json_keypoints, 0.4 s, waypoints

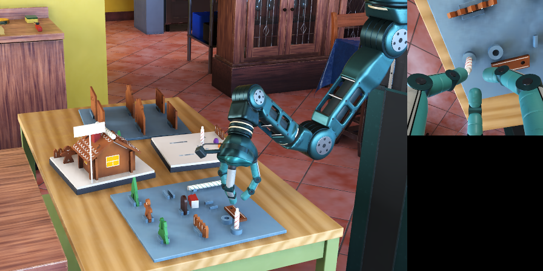R 566 -77 109, 0 0 -100, -90 -43 0, 24, tips 0 -20 152, 18 10 152, -18 10 153. Base. Camera 1558 825 783, -65 -67 -36, -72 69 2
{"arm": {"points": [566.3, -76.5, 228.6, 585.6, -67.1, 108.5, 545.8, -86.1, 108.8], "thumb": [0.0, -20.2, 152.4], "index": [17.6, 10.2, 152.2], "middle": [-17.7, 10.2, 152.5]}, "base": [0.0, 0.0, 0.000]}

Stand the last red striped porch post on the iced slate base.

{"arm": {"points": [570.3, -66.2, 213.6, 590.2, -56.4, 93.6, 550.1, -75.5, 93.6], "thumb": [0.0, -19.9, 152.4], "index": [17.9, 10.1, 152.6], "middle": [-18.0, 9.6, 152.5]}, "base": [-0.2, 0.0, 0.000]}
